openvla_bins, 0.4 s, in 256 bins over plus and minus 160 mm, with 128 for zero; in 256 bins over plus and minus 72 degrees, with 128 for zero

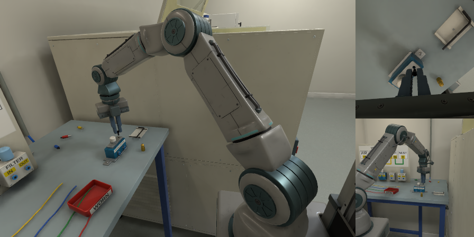R -243 44 757, 5 90 44, 85 -27 46, 8. Base. Camera 453, -5 -90 -44

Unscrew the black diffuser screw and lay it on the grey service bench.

147 123 127 132 191 159 0 128 128 128
